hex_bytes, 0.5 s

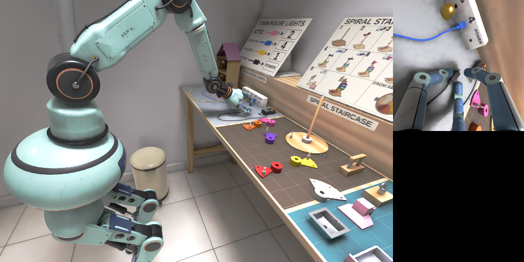R 262 368 864, 76 58 28, 58 -41 -71, 25, tips 0 -21 146, 18 11 146, -18 10 147. Base. Camera 391, 1 51 86, 100 -1 0

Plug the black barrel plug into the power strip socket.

7D17E2836800800800FFF8008A67C072C77F78C8D977A794800800800
